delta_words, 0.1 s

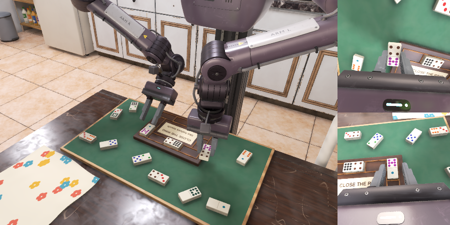R -68 525 694, -39 66 -64, -85 0 52, 37. L 109 523 544, 0 100 0, -93 0 36, 27. Base. Camera 1354, 0 58 81, 100 0 0

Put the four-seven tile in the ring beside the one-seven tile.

R left 6 up 3 away 6 tipaway 8 tipright 5 L left 1 away 1 tipaway 0 close 27 B500500500
